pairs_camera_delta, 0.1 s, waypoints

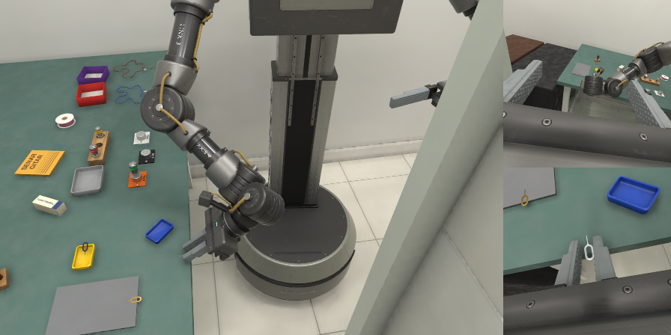R -139 187 817, -76 54 36, -15 -68 72, 17. L 283 -82 622, -95 26 -16, -29 -63 72, 110. Camera 714, -1 -72 -69

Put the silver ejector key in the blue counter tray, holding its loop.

R: position x=+5 y=+2 z=+5 rotation rx=+0.2 ry=+0.2 rz=-1.5 grip=-3 | L: position x=+1 y=+1 z=-1 rotation rx=+0.0 ry=+0.0 rz=+0.0
